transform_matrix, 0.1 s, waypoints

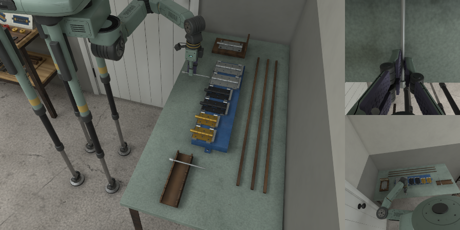R 577 105 48, 0 0 -100, -15 -99 0, 5. Base. Camera 646 -913 869, -11 66 -75, 99 16 0
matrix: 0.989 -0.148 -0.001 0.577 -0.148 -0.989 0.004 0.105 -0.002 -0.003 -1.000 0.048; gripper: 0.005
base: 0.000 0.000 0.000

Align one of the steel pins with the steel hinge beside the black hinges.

matrix: 0.989 -0.148 0.002 0.587 -0.148 -0.989 0.000 0.103 0.002 0.000 -1.000 0.049; gripper: 0.000
